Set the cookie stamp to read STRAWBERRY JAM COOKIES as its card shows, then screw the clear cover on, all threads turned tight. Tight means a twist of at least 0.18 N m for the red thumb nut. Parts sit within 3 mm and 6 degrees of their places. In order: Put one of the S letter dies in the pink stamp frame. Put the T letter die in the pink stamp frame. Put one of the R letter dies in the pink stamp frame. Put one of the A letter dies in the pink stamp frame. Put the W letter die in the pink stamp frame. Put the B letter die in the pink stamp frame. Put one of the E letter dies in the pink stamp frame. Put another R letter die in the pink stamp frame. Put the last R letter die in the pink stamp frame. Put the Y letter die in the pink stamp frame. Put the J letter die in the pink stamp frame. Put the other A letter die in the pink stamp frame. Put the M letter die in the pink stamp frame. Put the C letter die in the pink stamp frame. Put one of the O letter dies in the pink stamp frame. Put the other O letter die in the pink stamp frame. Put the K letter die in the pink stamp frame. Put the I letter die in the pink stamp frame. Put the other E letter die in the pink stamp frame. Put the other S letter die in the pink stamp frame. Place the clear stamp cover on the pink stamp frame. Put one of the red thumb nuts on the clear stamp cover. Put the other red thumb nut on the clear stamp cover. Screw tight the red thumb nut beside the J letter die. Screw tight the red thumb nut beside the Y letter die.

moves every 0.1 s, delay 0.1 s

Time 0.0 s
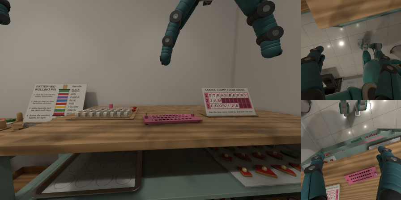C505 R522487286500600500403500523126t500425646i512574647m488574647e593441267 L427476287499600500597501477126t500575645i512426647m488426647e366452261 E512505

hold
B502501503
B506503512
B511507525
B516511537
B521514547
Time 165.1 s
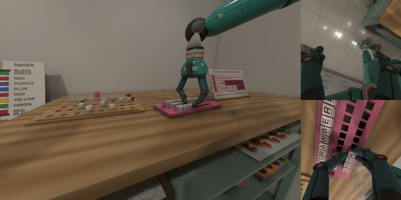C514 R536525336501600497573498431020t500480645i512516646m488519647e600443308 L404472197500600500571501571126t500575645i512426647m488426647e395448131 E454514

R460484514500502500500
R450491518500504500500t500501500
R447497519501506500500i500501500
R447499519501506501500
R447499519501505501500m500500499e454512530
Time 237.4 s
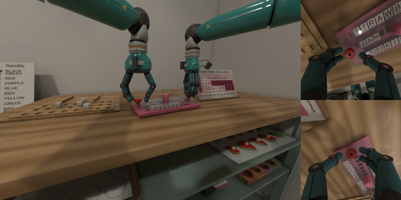C514 R542522358500600500508500400040t500471645i512528647m488528647e592461302 L486523334500600500600500495040t500529646i512472647m488472647e433457284 E486514

R499500499500440500500 L500500501501440500500
R499500499500441500500 L500500501501441499500
R499501499500440499500 L499500501501440499500
R499500499501440500500 L498500501501440500500
R500499499500441500500 L499500501501440500500e503492499
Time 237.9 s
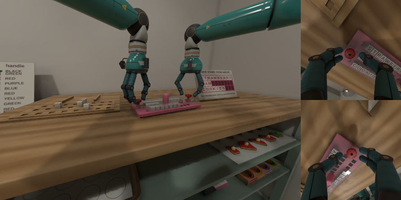C514 R542522357500600500593500464040t500471645i512528647m488528647e592462302 L486523334500600500548500588040t500529646i512472647m488472647e433454284 E486514

R501500499500441500500 L500500500501441500500
R500500499500440500500e501498499 L499499499501441500500
R501500499501440500500 L499499500501441500500
R501500500501440500500 L498500500501440500500
R501501500500441499500t500504500i500495500m500496500 L499501499501440500500t500495500i500504500m500504500
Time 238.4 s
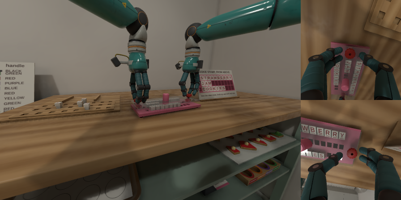C514 R542522357500600500573500569040t500471645i512528647m488528647e593462302 L486523335500600500442500582040t500529646i512472647m488472647e434450283 E486514

R501500500500441499500m500495500 L499500499501441500500t500494500i500505500m500505500
R501501500500440500500t500505500i500495500m500495500 L500501499501440500500t500494500i500505500m500505500
R501501500500441500500t500504500i500495500m500495500 L500501499501440500500t500494500i500505500m500505500
R501501500500445500500t500504500i500495500m500495500 L500501499501445500500t500494500i500505500m500505500
R500501500500465500500t500504500i500495500m500495500 L500501500501466500500t500494500i500505500m500505500e504492498
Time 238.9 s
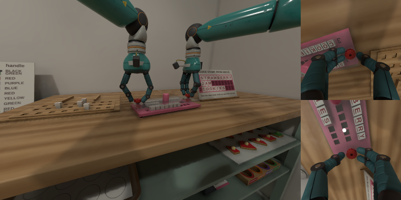C514 R542522357500600500472500596028t500477645i512522647m488522646e593464302 L485523334500600499401500485026t500521646i512479647m488478647e436447282 E486514

R500501500500487500500t500504500i500495500m500495500 L500500500501487500500t500494500i500505500m500505500
R500500500t500504500i500495500m500495500 Lt500499500i500502500m500505500
Rt500504500i500499500m500498500 Lt500500499i500499500m500505500
R500500500500503500500t500503499i500496499m500497499 L500500500499503500500t500494498i500504499m500503499
R500500500500514500500t500508497i500492497m500493497 L500500500499515500500t500488495i500508497m500506497
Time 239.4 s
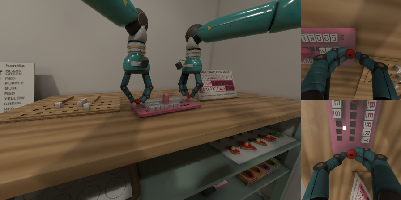C514 R542522357500600500453500588020t500481646i512518647m488518647e593465302 L485523334500600500406500465020t500519646i512481647m488483647e437445281 E486514

R500500500500528500500t500512495i500489496m500490496 L500501500499529500500t500490497i500507498m500504498
R499500500500542500500e498496501 L500500501499542500500t500490497i500507498m500506498
R499500500500552500500t500512495i500489496m500490496 L501500501499551500500t500490497
R499500500500556500500m500490497 L501500501499556500500m500507498
R499500500500557500500i500490497 L501500500499557500500t500489496i500508498
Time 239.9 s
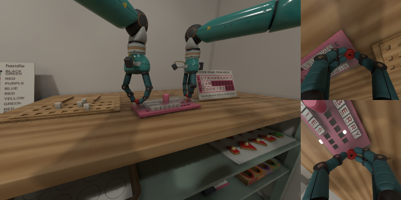C514 R542523357500600500521500598018t500482645i512516646m488517646e593464302 L485524334500600500406500534017t500517646i512482647m488483647e436448282 E486514

R499500500500557501500 L501500500499557500500t500488495i500509497m500508497
R500500500500557501500 L501500500499557500500t500487495i500510497m500509497
R500500500500557500500e499495500 L501500500499557500500i500510496
R500500500500557500500 L501500500499557500500
R499500501500557501500 L501500500499557500500m500510496
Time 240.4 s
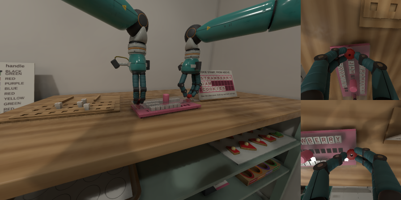C514 R542523357500600500596499529018t500482645i512516647m488517646e592463302 L486524334500600500484500599016t500516646i512483647m488484647e434452283 E486514

R500500501500558501500 L501500500499557500500
R500500501500557500500 L501500499499557500500
R500500500500557500500 L501500499499557500500
R500500500500557501500 L501500499499556500500
R500500500500557501500e499497501 L500500499499557500500
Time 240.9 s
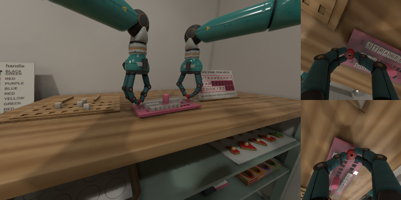C514 R542523357501600500571500430018t500482645i512516647m488517646e592463302 L486524334500600500579500562016t500516646i512482646m488484646e433456284 E486514

R500500501500557500500 L500500499499557500500e498501500
R500500500500557500500 L500500499499557500500
R500500500500557501500 L500500499499557500500
R500500500500557501500 L500500499499557500500
R500500500500557500500e499496500 L500500500499557500500
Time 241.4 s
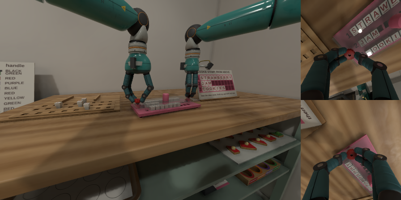C514 R542522357500600500473500404018t500482645i512516647m488517646e592461302 L486523334500600500592500461016t500516645i512482646m488483646e432457284 E486514

R500500500500557500500 L500501500499557500500
R500500500500557501500 L500501500499557500500
R500500499500557501500 L500500500499557500500
R500500499500557500500 L500500500499557500500
R500500499500556500500e499494500 L500501500499556500500
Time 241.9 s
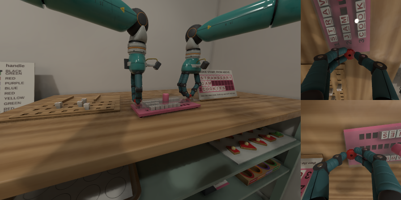C514 R543523357500600500406500467018t500481645i512515647m488517646e592460302 L486524334500600500521500402016t500516646i512483646m488483646e431460284 E486514

R500500500500547500500 L500501500499547500500
R500500500500537500500t500510497i500494498m500493498 L501500500499537500500t500490497i500508498m500508498
R501500500500521500500t500503499i500498499m500497499 L501500500499522500500t500497499i500503499m500503499
R501499500500508500500t500499500i500501500m500501500 L501500499500508500500t500501500i500499500m500499500
Rt500498500i500502500m500502500 L501500499t500502500i500498500m500498500
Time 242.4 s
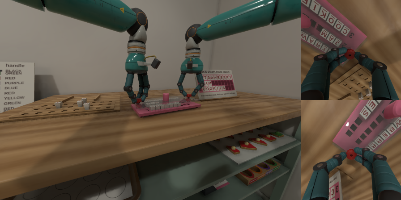C514 R543522357500600500409500541018t500481645i512516647m488517647e592458301 L485523334500600500447500415017t500517646i512482646m488483647e431461284 E486514

R500499500500497500500t500497500i500503500m500503500 L501499500500497500500t500503500i500497500m500497500
R500498500500484500500t500496500i500504500m500504500 L501498500500484500500t500504500i500496500m500496500
R500498500500469500500t500491500i500510500m500509500 L501498500501469500500t500511499i500490500m500489500
R501499501500455500500t500494500 L500499500501455500500t500509499i500493500m500492500
R500500501500445500500t500496500 L500500500501445500500e501493499
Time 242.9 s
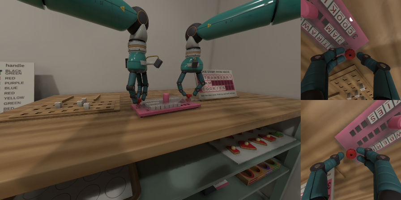C514 R543521357500600500401500511034t500473645i512524647m488524647e592459301 L486523334500600500476500403033t500525646i512475647m488475647e431460284 E486514

R499501501500441500500 L501500500501441500500t500502500
R500501501500440499500 L501500500501441500500
R500500501500440499500 L501500501501441500500
R499499501500440500500 L501500501501440500500
R499500500500441500500e500501500 L500500501501440500500
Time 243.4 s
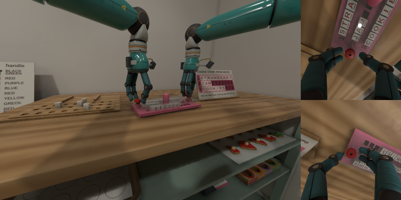C514 R543522357500600500436500423040t500471645i512528647m488528647e592461302 L486523334500600500567500426040t500529645i512472647m488472647e432458284 E486514

R499501500500441500500 L500500501501440500500
R499500500500441500500 L500500501502441500500
R499500499500440500500 L500500501502441500500
R499500499501441500500e500499500 L499500501501441500500e503491499
R498500499501441500500 L499500501501440500500
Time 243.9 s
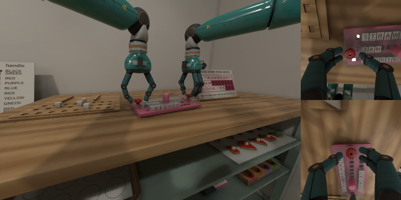C514 R542522357500600499551500414040t500471645i512528647m488528647e592462302 L486523334500600500592500539040t500529645i512472647m488472647e433456284 E486514

R499499499500440500500 L499499501501440500500
R500501499500440499500 L499500501501441500500
R500500500501441500500 L499500501501441500500
R500500499500441500500 L500500500501441500500
R500500499500440500500 L499500500502440500500
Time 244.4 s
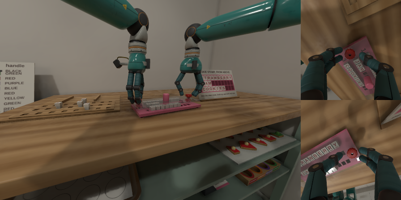C514 R542522357500600500600500508040t500471645i512528647m488528647e592463302 L486523335500600499505501600040t500529645i512472647m488472647e434453283 E486514

R500500499500441500500e500499500 L499500499502441500500
R501500499500441499500 L499500499501440500500
R501500499500440499500t500504500i500495500m500496500 L499500499501440500500t500496500i500504500m500504500
R501501499500440500500t500505500i500494500m500495500 L499501499501441500500t500495500i500505500m500505500
R501501500500440500500t500505500m500495500 L499500500501441500500t500495500i500505500m500505500
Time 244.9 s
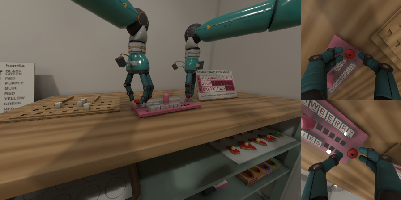C514 R542522356500600500537500593036t500473645i512526647m488526647e592463302 L485523334500600500413500549036t500527645i512474647m488474647e435449283 E486514

R501501501500441500500t500505500i500494500m500495500 L500501499501440500500t500495500i500505500m500505500e505489497
R501502500500445500500t500505500i500494500m500495500e500498500 L501501499502444500500t500495500i500505500m500505500
R501501500500465500500t500505500i500494500m500495500 L500501499501465500500t500495500i500505500m500505500
Rt500505500i500494500m500495500 Lt500495500i500505500m500505500
R500501500500498500500t500505500i500499499m500495500 Lt500495500i500505500m500505500
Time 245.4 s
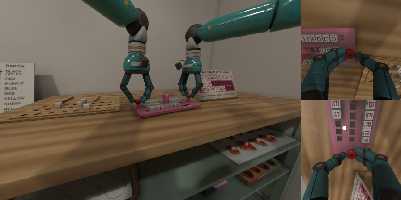C514 R542523356500600500453500588021t500481645i512518647m488519647e593464302 L485524334500600500407500464021t500519645i512481647m488481647e437445281 E486514

Rt500502499i500497498m500498499 L500500500500500500500t500500501i500501500m500501500
Rt500507497i500493497m500495498 Lt500496498i500504498m500504498
R500500500500503500500t500509496i500491497m500493497 L499501500500503500500t500490496i500508497m500507497
R500500500500515500500 L499501501500514500500t500489495i500509497m500508497
R500500500500529500500m500493498 L500500501499528500500t500492497i500507498m500506498
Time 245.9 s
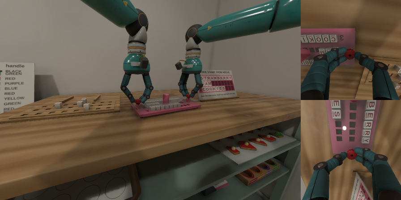C514 R542523356500600500456500590018t500482645i512517646m488518646e593464302 L485524334500600500405500468017t500517645i512482647m488483646e437445281 E486514

R499500500500542500500 L500500501499542500500
R499500500500552500500m500492498 L500500501499552500500
R499500500500556500500t500509497 L500500500499556500500
R499500500500557500500i500491497m500491497 L501500500499557500500i500508498m500507498
R499500500500557501500t500511496i500490497 L501500500499557500500t500491496i500509497
